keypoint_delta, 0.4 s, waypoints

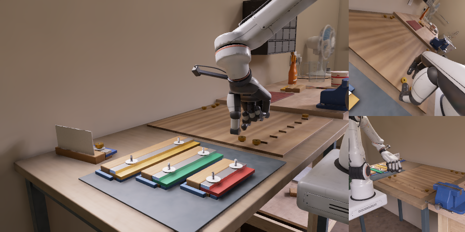R 201 278 882, 0 100 0, 54 0 84, 19, tips 24 38 155, 24 96 157, 8 62 105, -14 57 94, -30 55 84. Camera 317, -1 24 97, 100 4 0

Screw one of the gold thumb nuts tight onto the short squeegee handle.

R505530503503501502498501495t500500500i500500500m500500500r500500500l500500499
